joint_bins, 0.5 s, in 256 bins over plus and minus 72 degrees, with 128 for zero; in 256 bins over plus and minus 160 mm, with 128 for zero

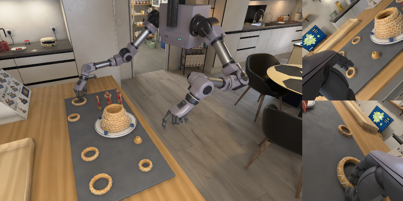R joints 33 18 51 40 -57 -44, 620 -398 876, 0 0 -100, 91 41 0, 8, tips 15 34 124, 21 57 125, 5 58 125, -11 40 60, -27 38 55. L joints -1 46 115 53 -70 -7, 470 400 1035, 0 0 -100, -91 42 0, 96, tips 15 12 123, 26 -106 124, 5 -106 125, -11 -41 66, -27 -37 59. Torso joints 664. Base. Camera 1012 826 1583, -57 -63 -53, -75 66 1

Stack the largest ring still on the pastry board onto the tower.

124 130 137 131 126 131 0 128 128 128 128 128 128 128 128 128 128 129 126 128 129 126 128 128 128 128 128 128 255 128 128 128 128 128 128 128 128 128 128 128 128 128 128 128 128 128 128 128
